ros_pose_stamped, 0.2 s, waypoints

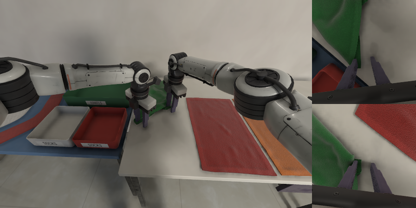R 647 -78 838, 7 3 -100, -90 -43 -7, 39. L 545 69 838, 5 5 -100, -65 -76 -7, 39. Base. Head 0 41. Camera 154 0 1292, 75 0 -66, 0 -100 0
right_pose: {position: {x: 0.6467, y: -0.0780, z: 0.8381}, orientation: {x: -0.844, y: 0.535, z: -0.020, w: 0.031}}
right_gripper: {position: 0.0385}
left_pose: {position: {x: 0.5450, y: 0.0695, z: 0.8383}, orientation: {x: -0.937, y: 0.347, z: -0.013, w: 0.031}}
left_gripper: {position: 0.0388}
base: {forward: 0.0000, left: 0.0000, turn_left: 0.000}
head: {pan: 0.001, tilt: 0.720}

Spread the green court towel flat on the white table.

right_pose: {position: {x: 0.6486, y: -0.0770, z: 0.8347}, orientation: {x: -0.843, y: 0.534, z: -0.033, w: 0.050}}
right_gripper: {position: 0.0386}
left_pose: {position: {x: 0.5462, y: 0.0706, z: 0.8365}, orientation: {x: -0.936, y: 0.347, z: -0.020, w: 0.057}}
base: {forward: -0.0002, left: 0.0000, turn_left: -0.001}
